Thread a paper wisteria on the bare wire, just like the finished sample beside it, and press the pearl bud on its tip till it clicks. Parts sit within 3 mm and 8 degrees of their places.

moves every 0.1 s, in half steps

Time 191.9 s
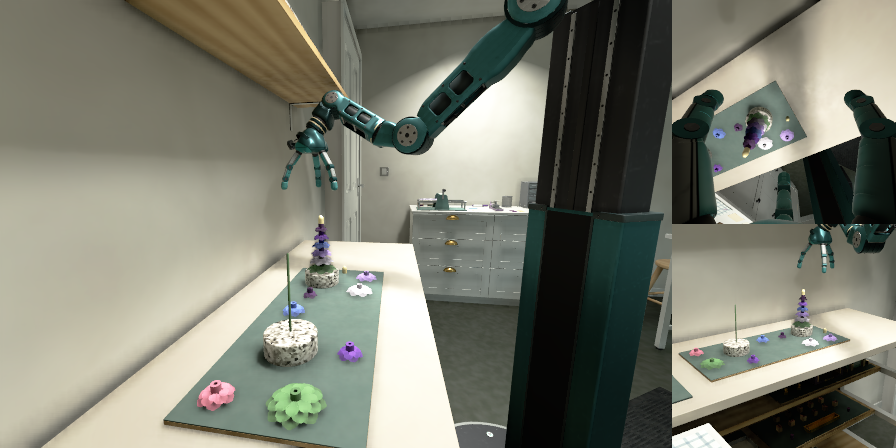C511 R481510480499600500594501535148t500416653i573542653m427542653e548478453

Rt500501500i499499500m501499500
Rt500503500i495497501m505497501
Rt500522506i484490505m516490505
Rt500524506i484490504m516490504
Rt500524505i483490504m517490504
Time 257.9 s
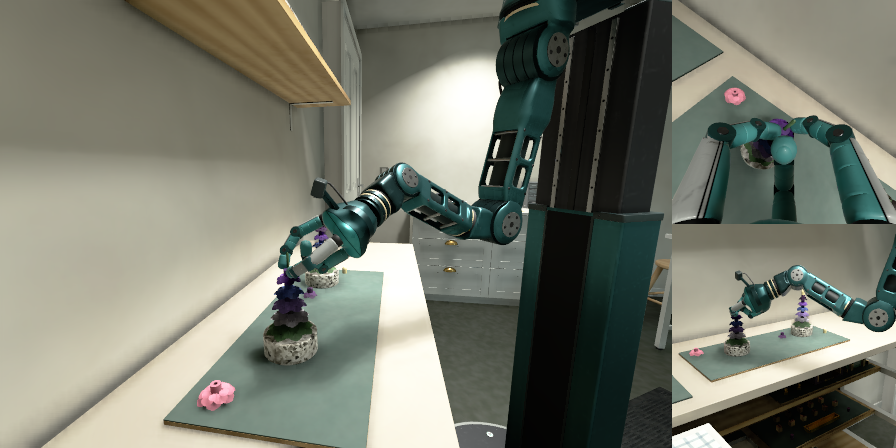C511 R479540368420560496500506600018t500487643i515509652m519489599e583527412

Ri504502500
Rt500495500
Rt500499500
R500500500t500501500
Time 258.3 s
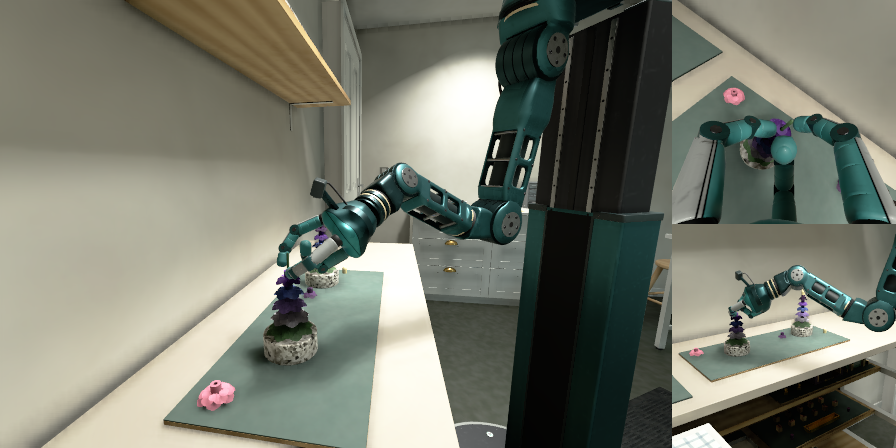C511 R479540368420560496500506600025t500481643i519511652m519489599e583527412

Rt500503501i500500501
hold
R503498497
R506494497
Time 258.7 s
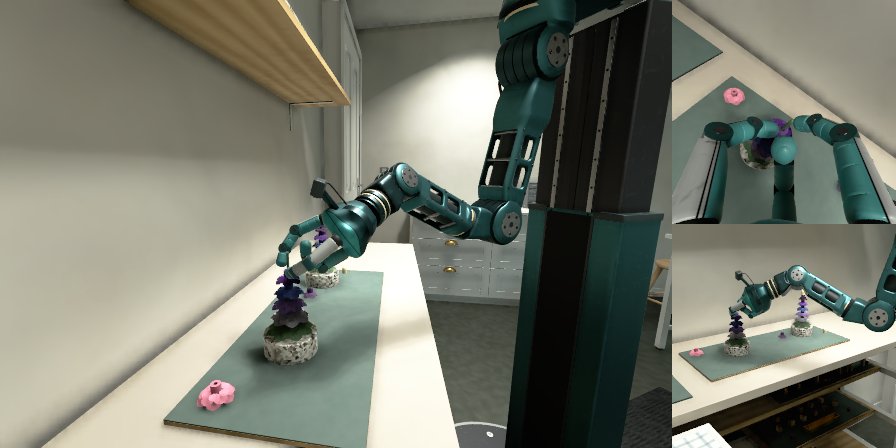C511 R479539368420560496500506600023t500484644i519511653m519489599e583527412

R514490503t500500499
R524490515t500499500
R534496542
R537508571
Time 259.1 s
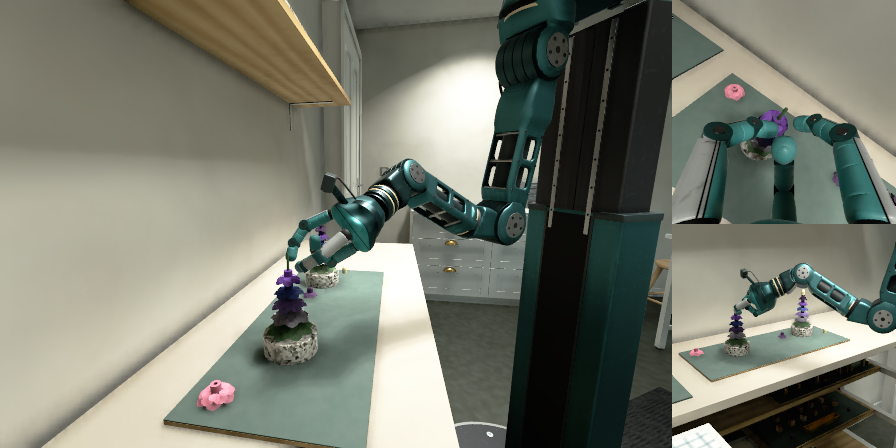C511 R484538372420560496500507600023t500483644i519511653m519489599e587528414

R533524592500506500500
R525538600499512499500
R516548600499520499500
R509552599499524499500
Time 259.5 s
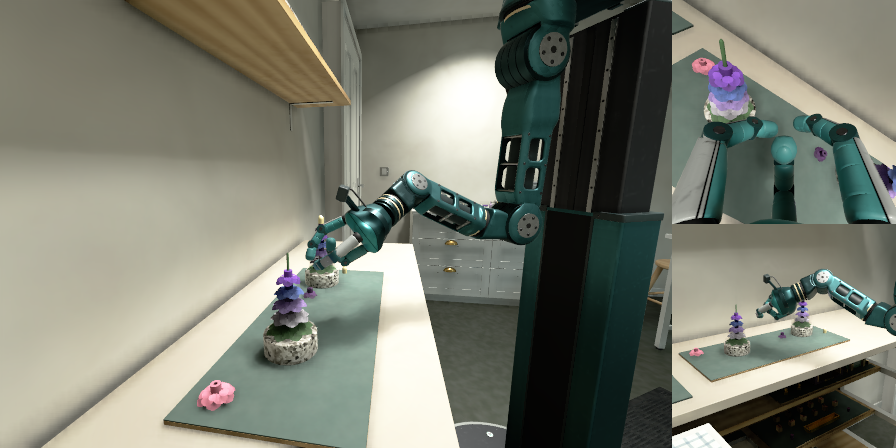C511 R489545392420560501507508599023t500483644i519511653m519489599e599529419

R503556599500528497500
R500558599501528499500
R496558595500526500500
R495556588499524499500
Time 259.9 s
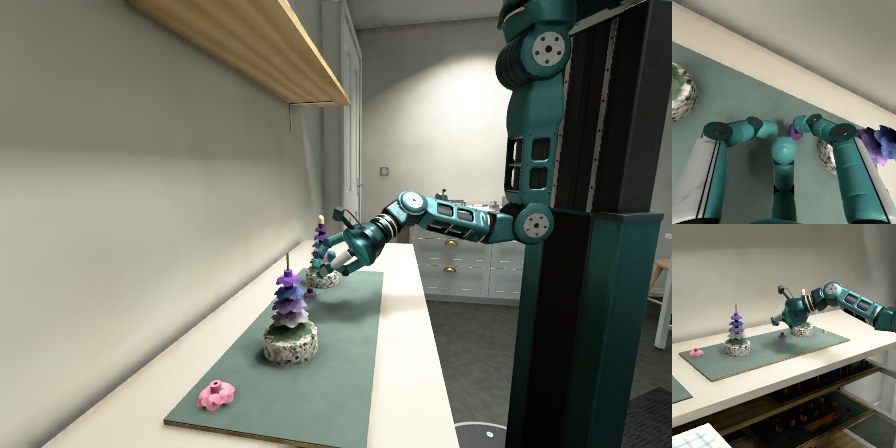C511 R490555411422561514524508597023t500483644i519511653m519489599e604529419

R495546568500516500500
R493532544500510500500
R496516521
R499506507
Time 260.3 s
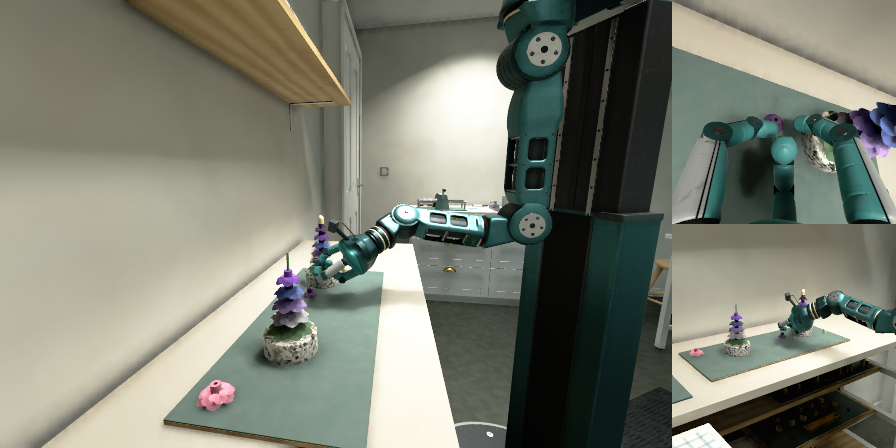C511 R488564424424561521534509594023t500483644i519511653m519489599e603529419

hold
hold
hold
R489508494
R480518492
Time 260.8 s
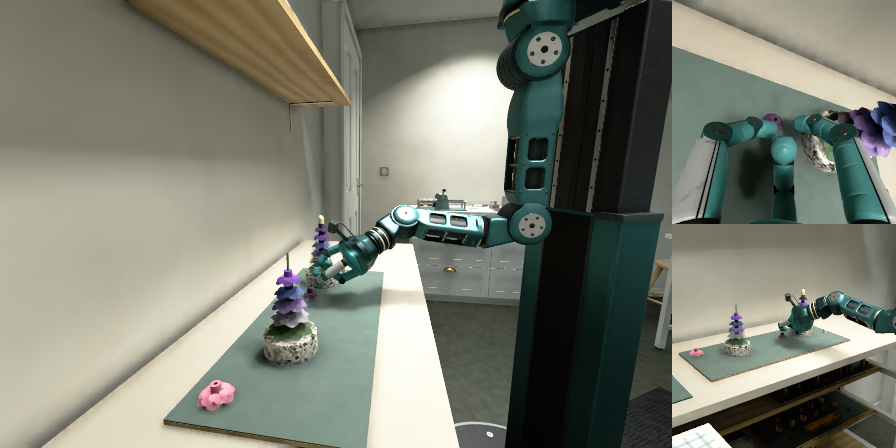C511 R488565424424562522534509594023t500483644i519511653m519489599e603529419

R480522492
R486522494
R492516497
R497510500
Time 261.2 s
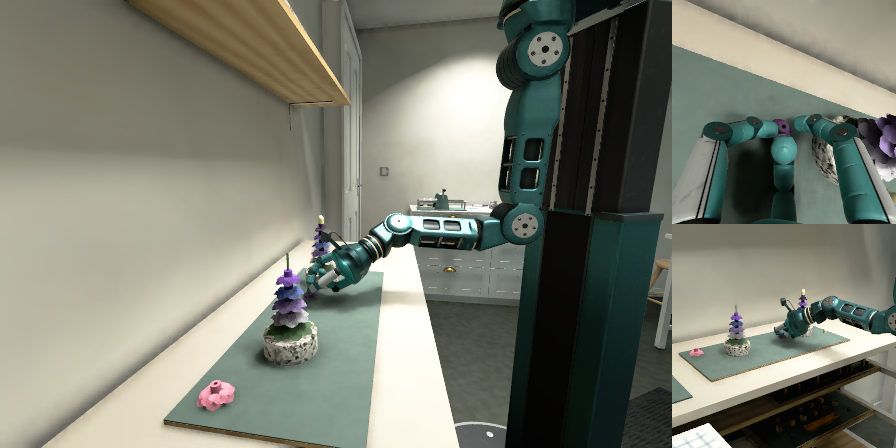C511 R484569422424561522534509594023t500483644i519511653m519489599e599529419

R500506503
R499504504
hold
hold
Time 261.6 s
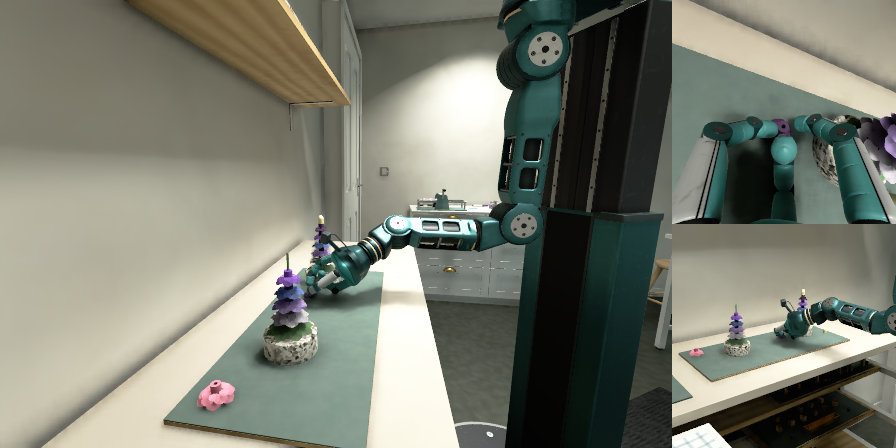C511 R484570423424561522534509594023t500483644i519511653m519489599e599529419

hold
Ri497498500
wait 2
Ri497498500
Ri497498500
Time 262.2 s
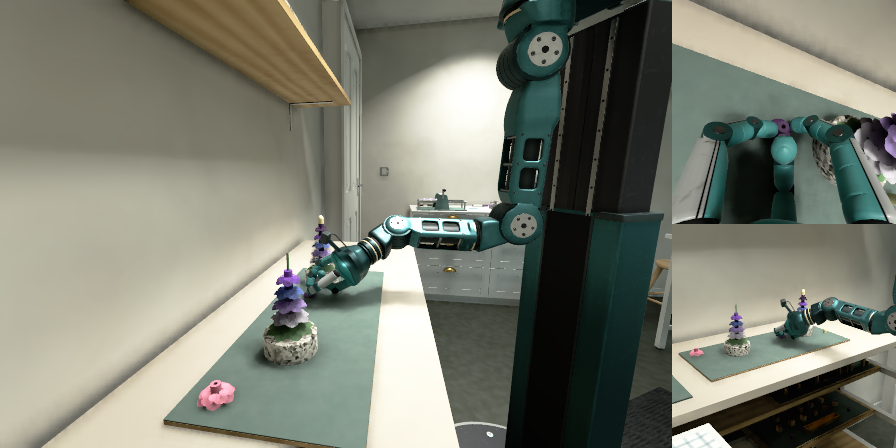C511 R484570423424562522534509594021t500483644i515509653m519489599e599529419

Ri497498500
Ri497498500
Ri497498500
hold
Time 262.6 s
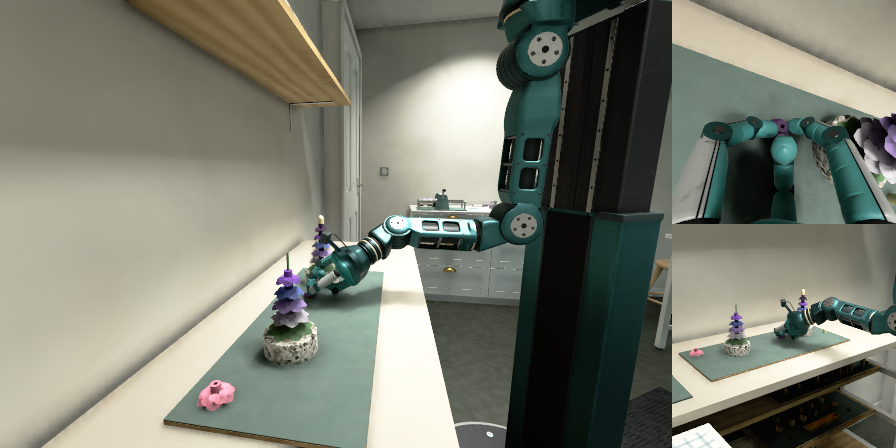C511 R484570423424561522534509594019t500483644i512507653m519489599e599529419

Ri497498499
Rt500502499i496497499
Rt500502498i495497498
Ri495497497
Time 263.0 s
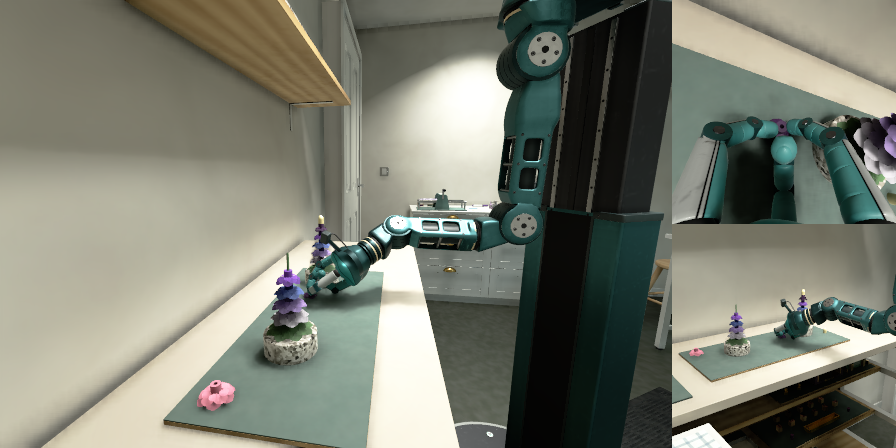C511 R484570423424561522534509594017t500483644i511506653m519489599e599529419

Rt500502498
Rt500503498
R500496500t500504498i497498498
R501490499t500505497
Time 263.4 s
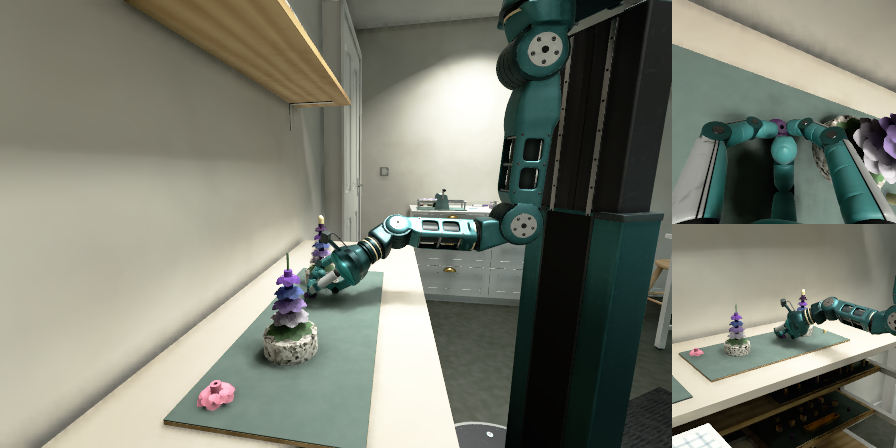C511 R484569423424562522534509594017t500483643i510506652m519489599e599529419

R503476489
R504462473500498500500
R507444450500494500500
R510432433500488500500
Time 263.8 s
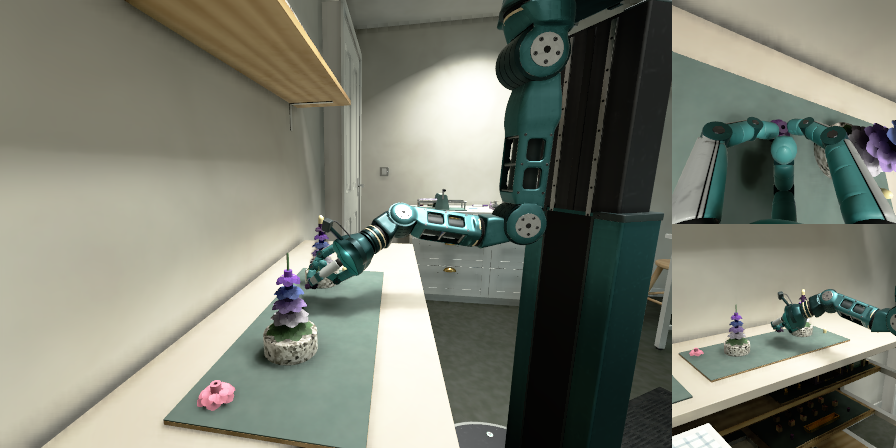C511 R485560415424561520531509595017t500484642i511506653m519489599e601529419

R511426424500484500500
R510428422500480500500
R507428419500478500500
R507430417500478500500
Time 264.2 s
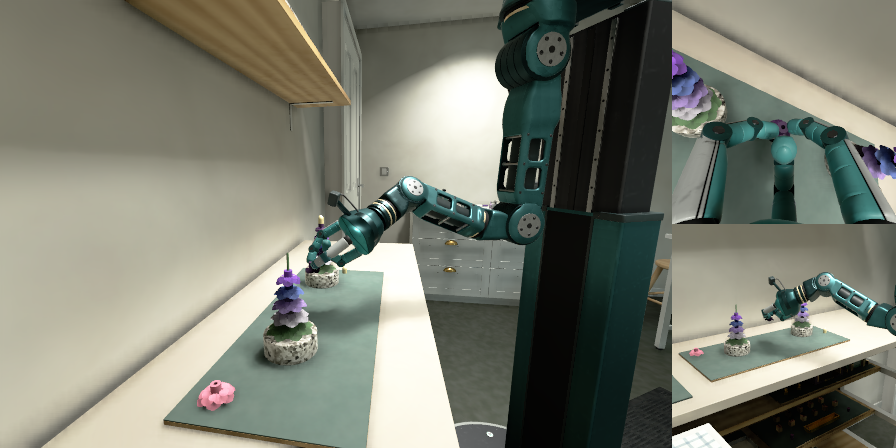C511 R487545399422561509518508598017t500484642i511507653m519489599e599529419

R505432415500478500500
R505432415500478500500
R502436418500480500500
R498440422499482501500
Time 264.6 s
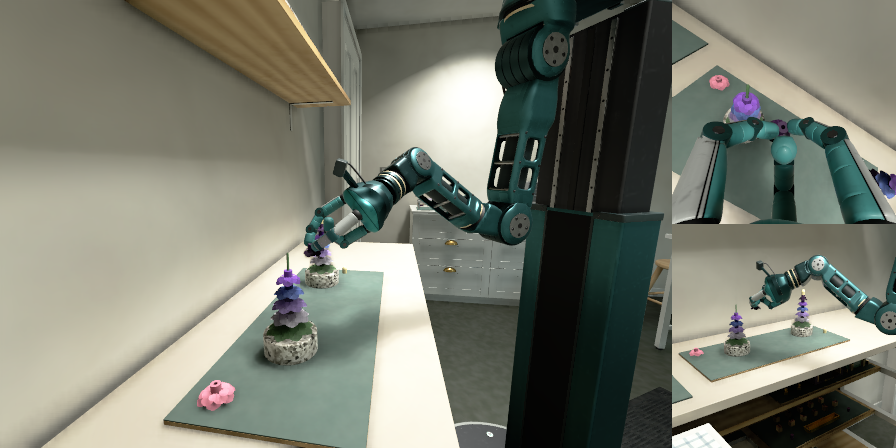C511 R488531381421561498503508600017t500484642i511507653m519489599e591529417

R495454439
R494470458499496499500
R496484476
hold
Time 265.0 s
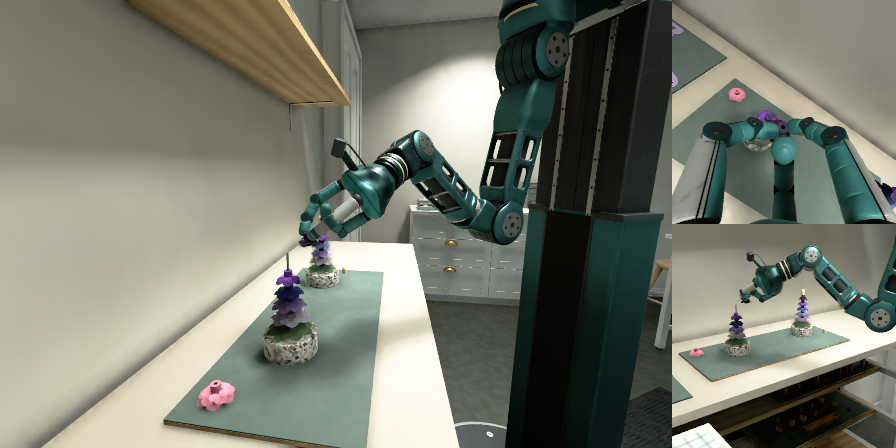C511 R488526372421562495500508600017t500484642i511507653m519489599e585528413

R500500500
hold
hold
hold
R484500493
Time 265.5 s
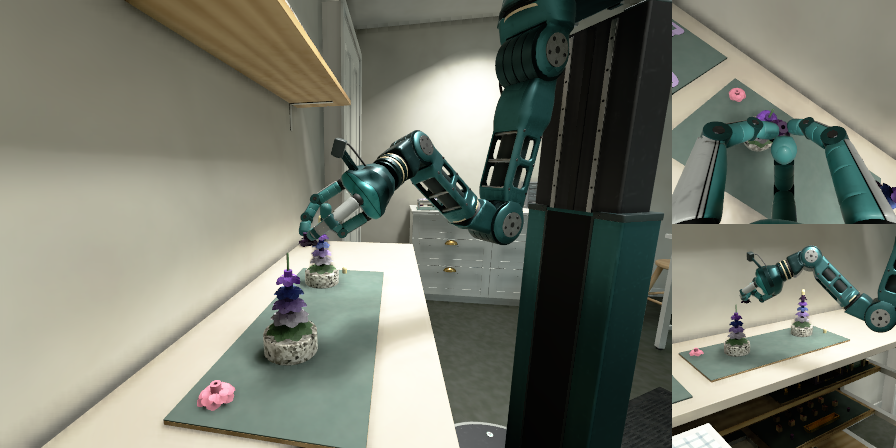C511 R488526373421561495500509600017t500484642i511507653m519489599e584528413

R469500486
R463502480
R467504482
R477506489
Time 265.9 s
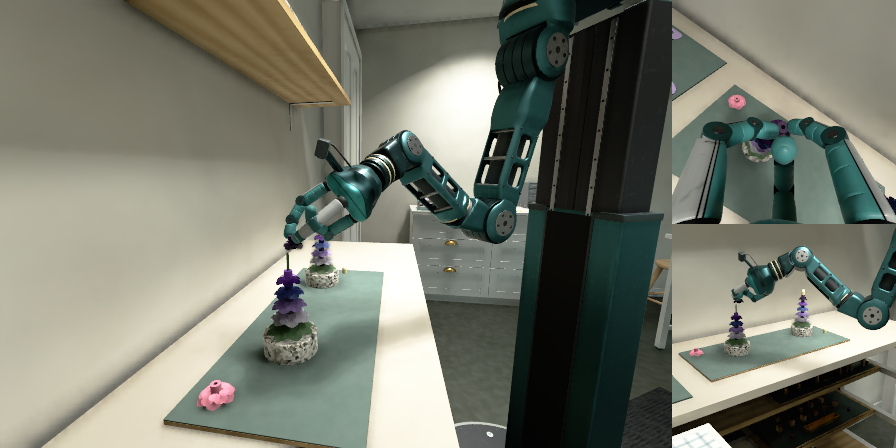C511 R481526369421562495500509600017t500484642i511507653m519489599e579526411

R490508496
R497512500
R500514500
R500510500
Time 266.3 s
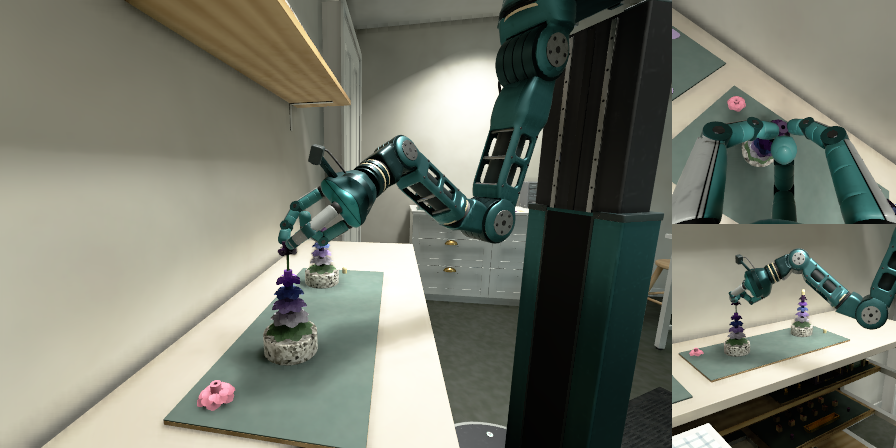C511 R480528369421561495500509600017t500484642i511507653m519489599e579526411

hold
hold
hold
R500512500
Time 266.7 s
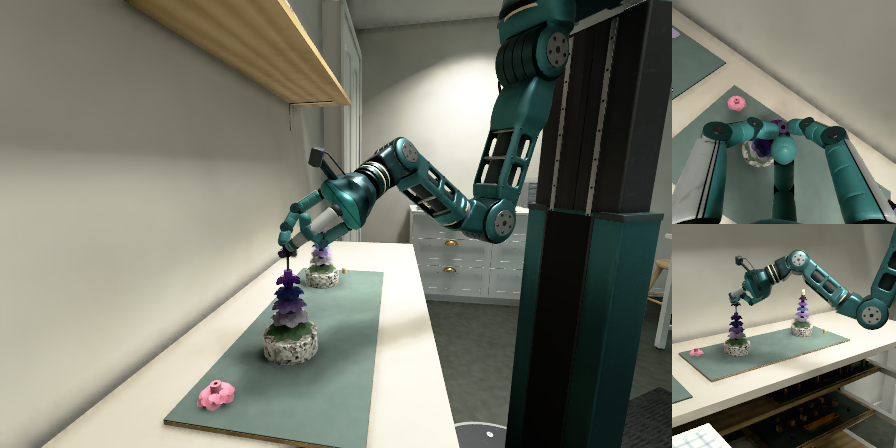C511 R480529369421561495500509600017t500484642i511507653m519489599e579526411

R500526500
R500530500
R501526501t500499502i499499500
Ri498499500
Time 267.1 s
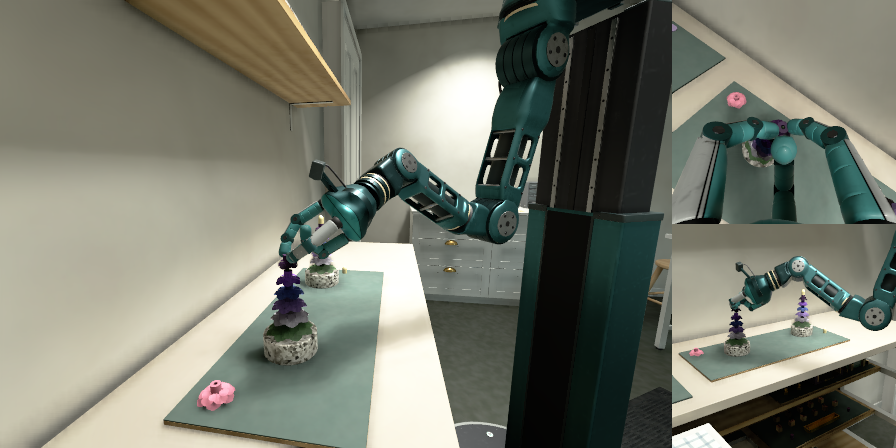C511 R480534369421561495500509600017t500484643i511507653m519489599e581527412

R500506500t500500501
Rt500501500i496498499
Rt500502499i496498498
Rt500502498
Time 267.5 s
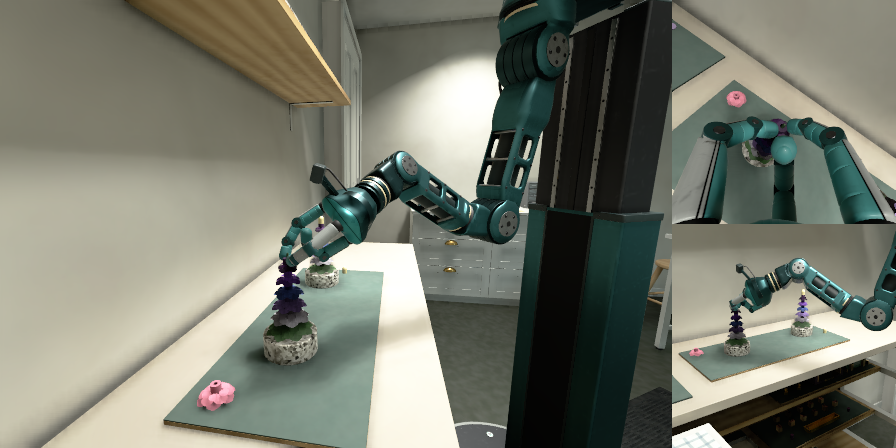C511 R480535369421561495500509600017t500483644i511506653m519489599e581527412

hold
Rt500501500i503502500
Rt500502500
Rt500502499i503502500
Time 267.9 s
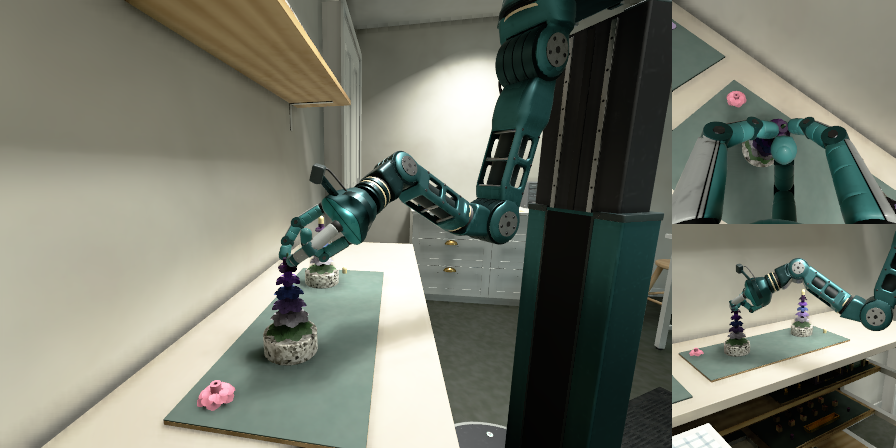C511 R480535369421561495500509600018t500484643i513507653m519489599e581527412

Rt500502498i503502499
Rt500501499i503502500
Rt500500499i504502501
hold
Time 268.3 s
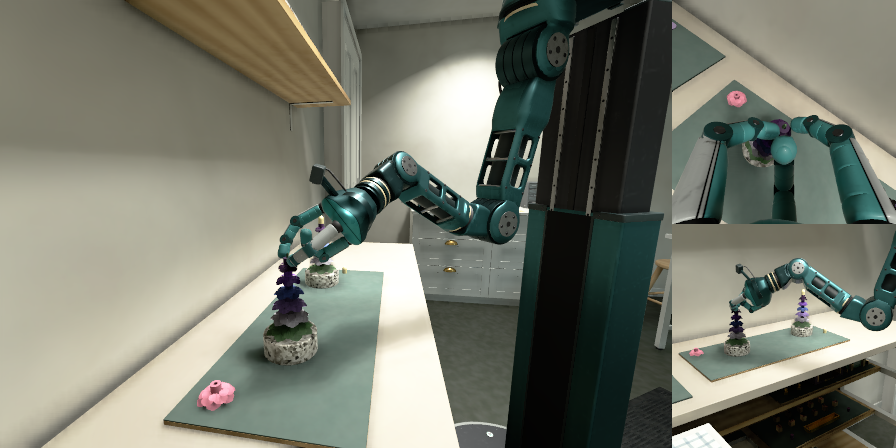C511 R480535368421561495500509600020t500485642i516509653m519489599e581527412

Rt500499499
Rt500499500
hold
Rt500500502
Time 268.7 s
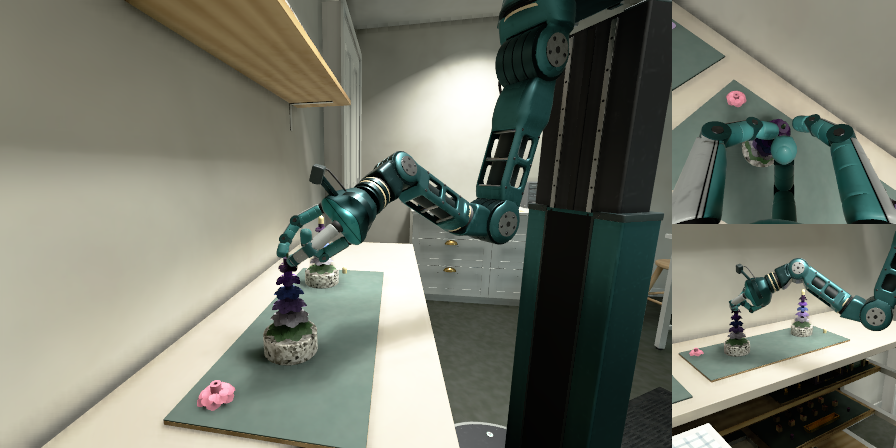C511 R480535369421561495500509600022t500484642i518510654m519489599e581527412

Ri500500499
hold
hold
R501496499
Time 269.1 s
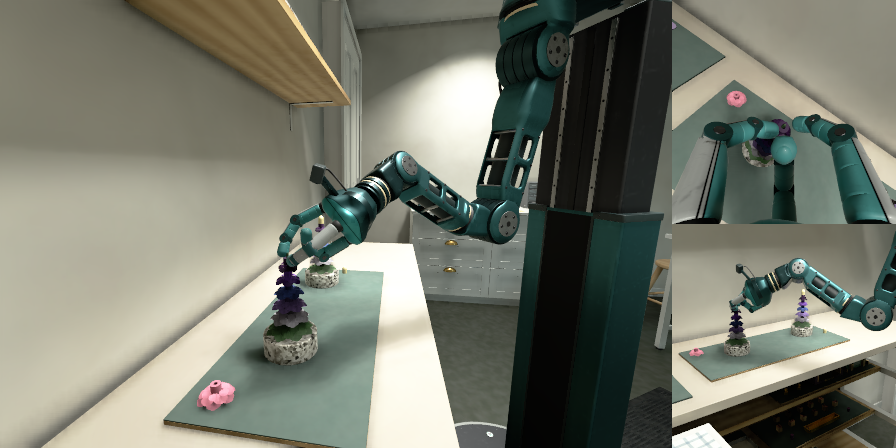C511 R480535369421561495500509600022t500484643i518510653m519489599e581527412

R506494497t500501499
R514490503t500500499i501500500
R523490514t500500501
R533496541500504500500t500499501
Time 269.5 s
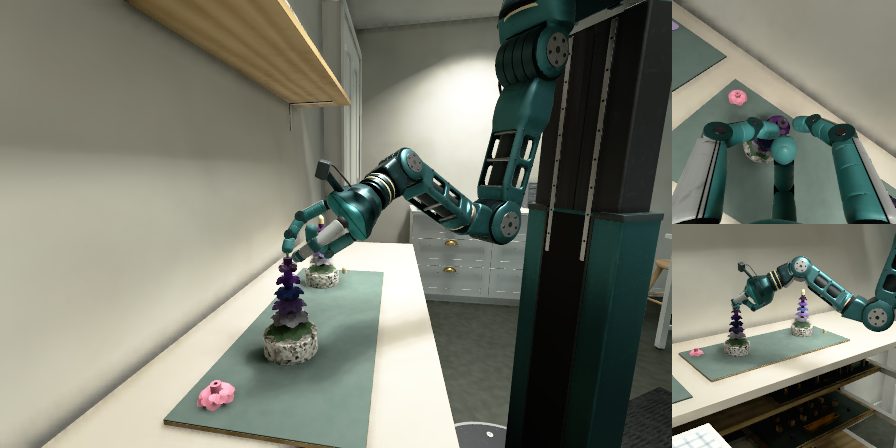C511 R483533369421561495500509600022t500484643i518510653m519489599e583527413

R537506565501510499500
R537518585501516499500
R534528593503522497500
R532536596501526496500
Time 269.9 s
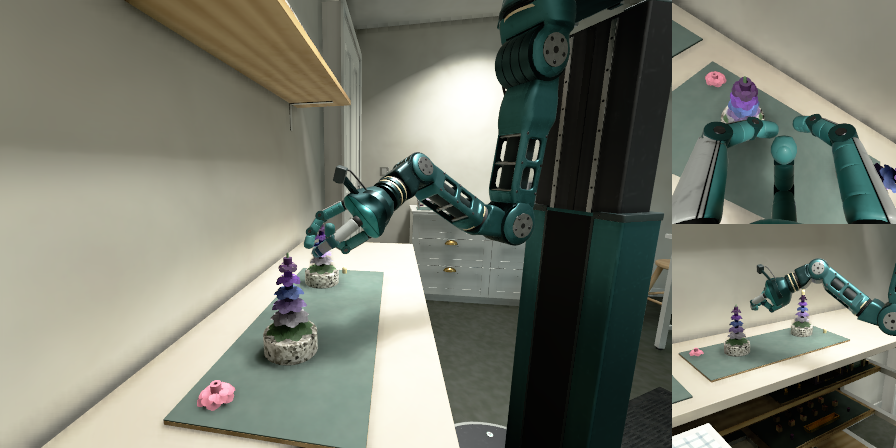C511 R490536386422562503510508599023t500484644i518511653m519489599e595529418

R529538596501530496500
R527540595503530497500
R526538596503530497500
R526538596501530496500
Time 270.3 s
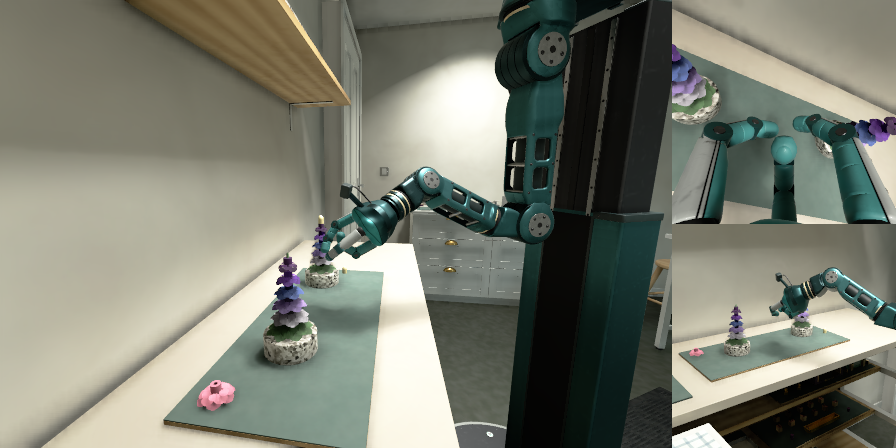C511 R496545407426564520531506595023t500484644i518511653m519489599e606529420

R527536597501530496500
R527536597501526496500
R526536599501522496500
R526536599501514499500
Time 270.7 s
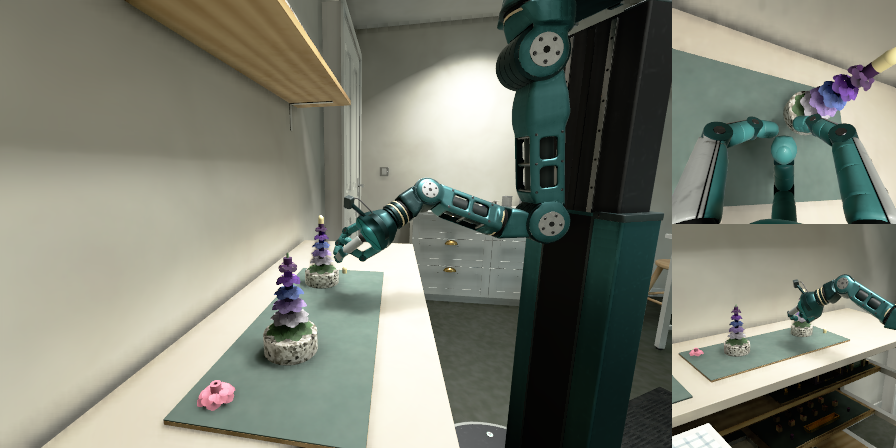C511 R502552428433567533548505588023t500484644i518511653m519489599e613528418

R527536600
R527536600
R527534600
R525534597
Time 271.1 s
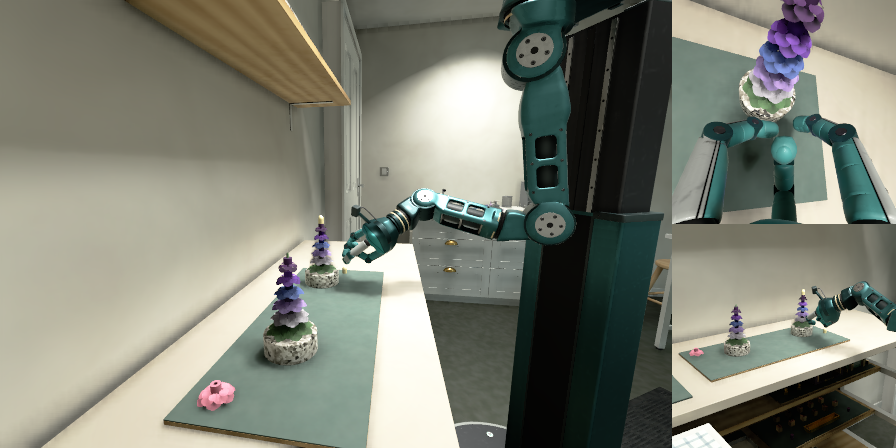C511 R507560449433566534550505587023t500484644i518511653m519489599e612528412

R522534592501502499500
R517528571
R510520547
R503512523
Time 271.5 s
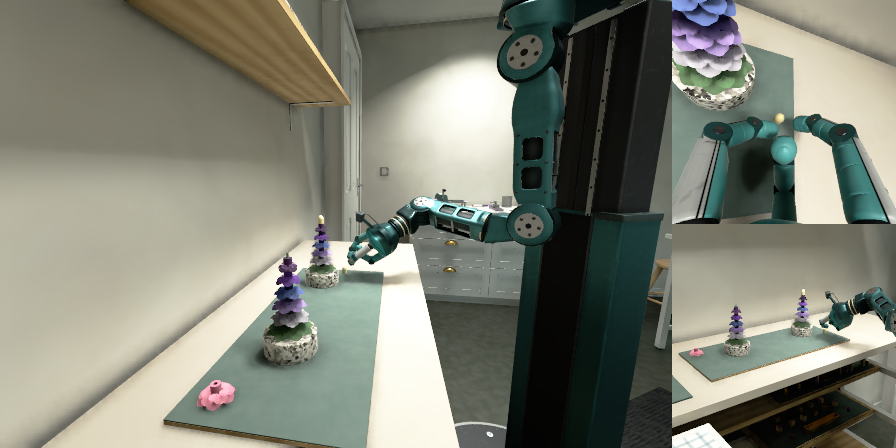C511 R511566464434566535550505586023t500484644i518511653m519489599e606529413

hold
hold
R501500499
hold
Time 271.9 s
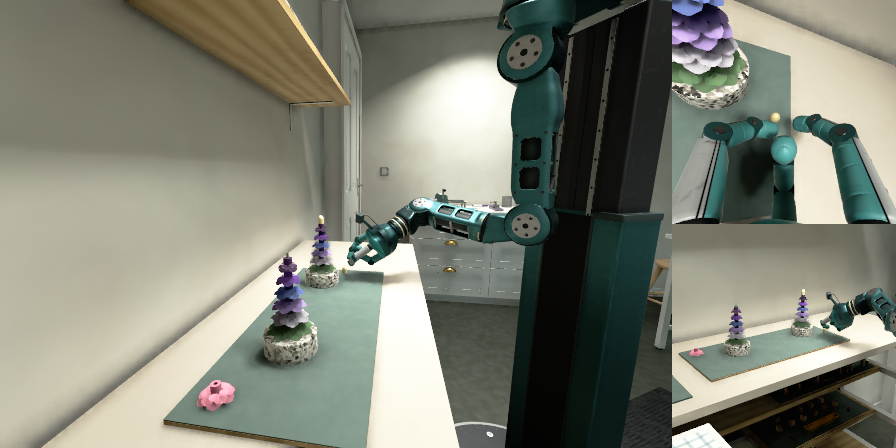C511 R511566465434567535550505586023t500484644i518511653m519489599e605529414

hold
hold
R489510497
R477518494
R476522496
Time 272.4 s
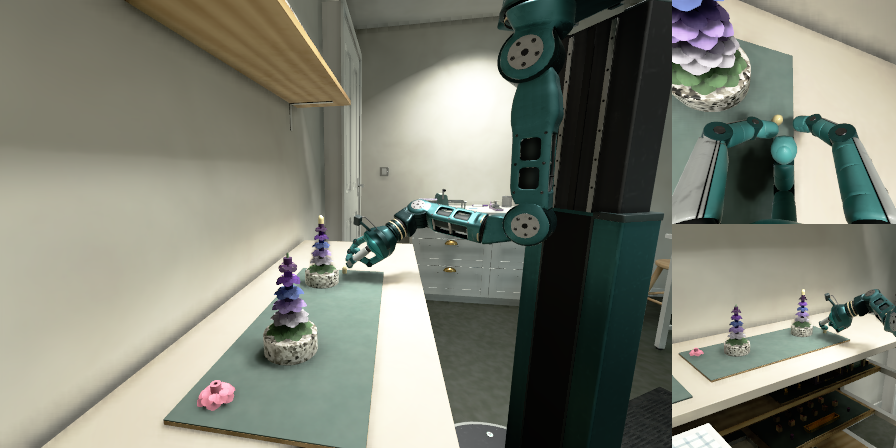C511 R509568464434567535551504586023t500484644i518511653m519489599e604529415

R483520497
R492516500
R499512501
R500506503
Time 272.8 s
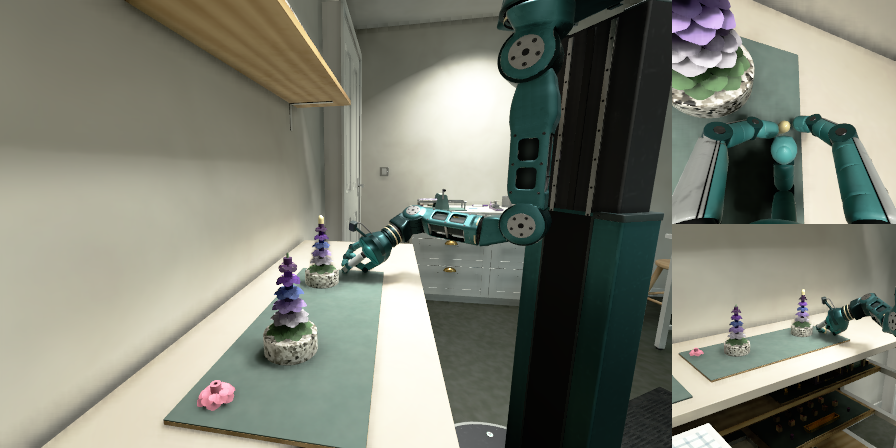C511 R506572464434567535551504586023t500484644i518511653m519489599e603529416

R500504503
hold
hold
hold
Ri497498500
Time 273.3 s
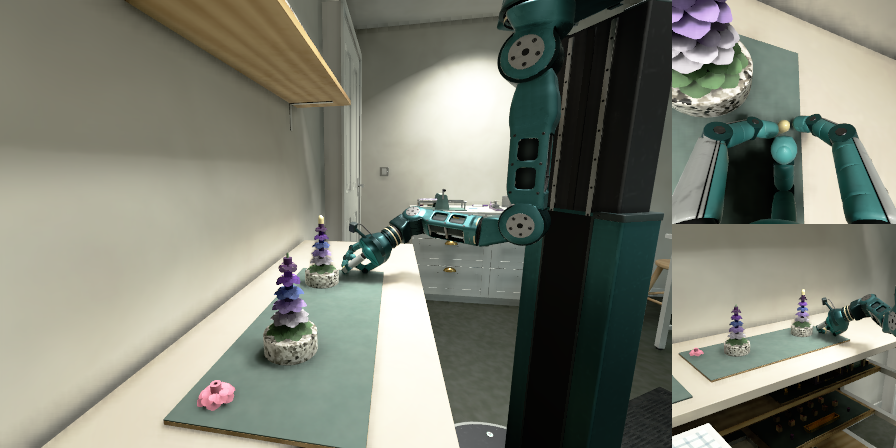C511 R506572465434567535551505586023t500484644i518511653m519489599e603529416

hold
hold
Ri497498500
Ri497498500
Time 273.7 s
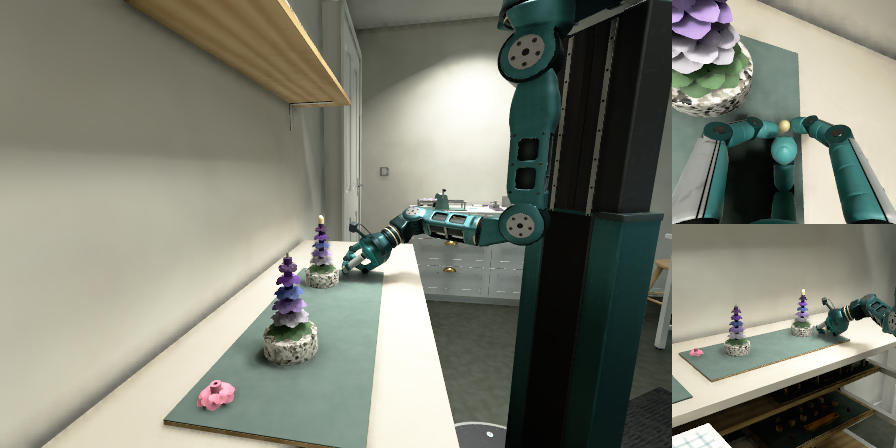C511 R506572465434567535551504586020t500484644i515508653m519489599e603529416

Ri497498500
Ri496498499
Ri496498499
hold
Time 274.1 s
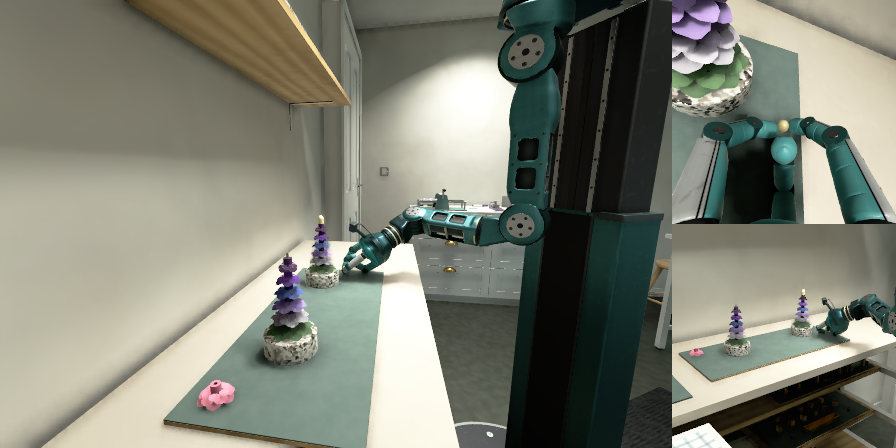C511 R506572465434567535551504586018t500483644i512507653m519489599e603529416

Rt500502499i496498500
hold
Ri496497499
R500500500t500501498i495497497
